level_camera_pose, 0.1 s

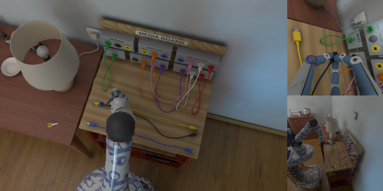R -137 1383 504, -24 52 82, 76 -43 49, 6, tips 0 -13 146, 4 3 141, -12 8 146. Base. Camera 2248, 0 94 33, 100 0 0
R466846376476552582576457549006t500500500i500500500m500500500 B500500500

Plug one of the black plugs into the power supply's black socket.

R471842383497551586586458529000t500512494i495497497m513488492
